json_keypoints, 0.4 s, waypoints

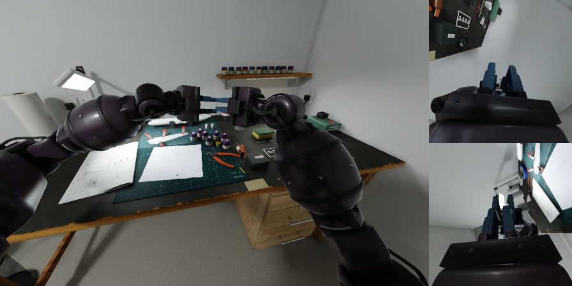R 730 251 262, 21 97 -13, -24 -8 -97, 13. L 736 296 251, 85 -50 -19, 28 11 95, 22. Camera 367 48 387, 72 46 -52, 54 -84 0
{"right": {"points": [704.8, 135.1, 277.6, 734.2, 252.6, 277.9, 726.4, 250.1, 246.2]}, "left": {"points": [634.7, 356.2, 273.9, 742.1, 298.6, 271.3, 730.2, 293.8, 230.9]}}

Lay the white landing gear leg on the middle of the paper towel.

{"right": {"points": [704.7, 135.2, 277.6, 733.8, 252.6, 276.6, 726.7, 250.3, 247.5]}, "left": {"points": [634.7, 356.2, 274.0, 741.0, 298.2, 267.4, 731.3, 294.3, 234.6]}}
